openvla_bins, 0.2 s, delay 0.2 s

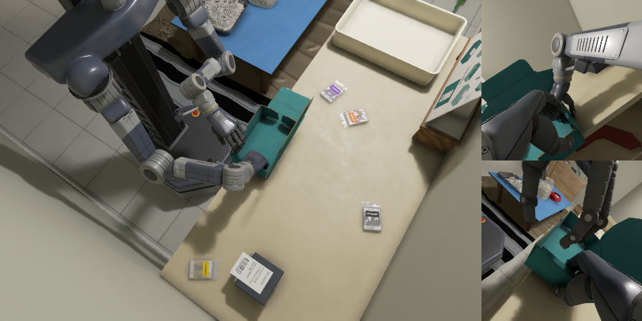R 42 29 1243, 12 38 92, 46 -84 29, 11, tips 15 35 125, 21 61 125, 4 60 125, -13 59 121, -28 57 109. L -41 -52 1188, 23 63 74, -69 -43 59, 50, tips 15 -14 124, 21 -79 125, 4 -79 125, -13 -80 122, -28 -82 109. Base. Camera 1194, -7 -36 -93

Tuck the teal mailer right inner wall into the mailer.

128 128 129 128 128 128 0 128 128 128 128 128 128 129 127 128 128 128 128 128 127 128 129 136 140 128 128 128 133 128 128 128 128 128 128 128 128 128 128 128 128 128 128 128 128 128 128
